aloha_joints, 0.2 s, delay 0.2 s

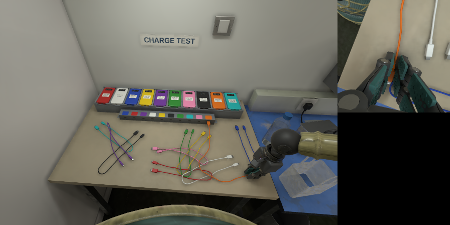R joints 32 103 118 142 -102 -59 139, 367 -427 822, 2 12 -99, 100 -10 0, 11. Torso joints 645. Base. Camera 130 -16 1497, 70 -14 -70, -19 -98 0
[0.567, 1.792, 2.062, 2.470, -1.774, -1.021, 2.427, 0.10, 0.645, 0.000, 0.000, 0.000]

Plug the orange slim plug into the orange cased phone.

[0.579, 1.795, 2.069, 2.469, -1.747, -1.037, 2.419, 0.00, 0.645, 0.000, 0.000, 0.000]
